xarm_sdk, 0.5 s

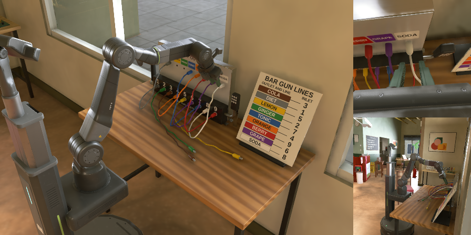R 708 -169 242, 51 -1 -86, -2 -100 0, 27. Base. Camera -513 -1095 1061, 59 58 -56, 70 -72 0
arm.set_servo_cartesian([708.1, -169.0, 242.0, -179.9, -30.9, -1.1])
arm.set_gripper_position(211)
base.move(0.0, 0.0, 0.0)

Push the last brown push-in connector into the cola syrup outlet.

arm.set_servo_cartesian([632.7, -192.8, 230.1, -180.0, -30.9, -21.1])
